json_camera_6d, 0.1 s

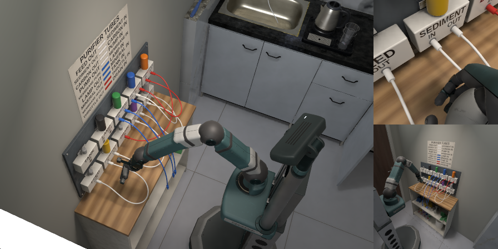R -317 274 1748, -44 87 22, -16 -32 94, 9, tips 18 30 106, 17 65 108, 6 43 74. Base. Camera 2517, 6 -59 -80
{"arm": {"position": [-0.317, 0.274, 1.748], "rotation": [-0.885, -0.375, -0.276, -0.157, -0.316, 0.936], "gripper": 0.009, "thumb": [0.018, 0.030, 0.106], "index": [0.017, 0.065, 0.108], "middle": [0.006, 0.043, 0.074]}, "base": [0.000, 0.000, 0.000]}

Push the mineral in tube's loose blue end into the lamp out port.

{"arm": {"position": [-0.280, 0.276, 1.739], "rotation": [-0.904, -0.133, -0.406, -0.337, -0.364, 0.868], "gripper": 0.010, "thumb": [0.018, 0.030, 0.107], "index": [0.018, 0.064, 0.108], "middle": [0.006, 0.043, 0.073]}, "base": [0.000, 0.000, 0.000]}
